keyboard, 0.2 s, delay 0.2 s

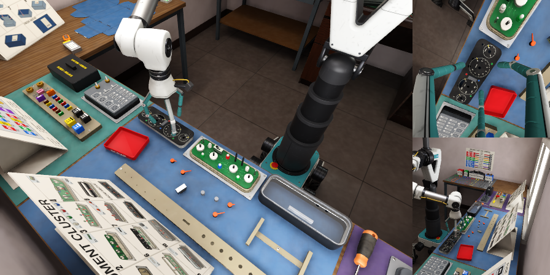R -131 614 550, 0 100 0, -61 0 -79, 91, tips 0 -51 199, 45 26 199, -46 27 199. Base. Camera 684, 0 79 62, 100 0 0

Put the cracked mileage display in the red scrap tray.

> d33 s19 x37 thumb 0 8 0 index -6 -4 0 middle 6 -4 0
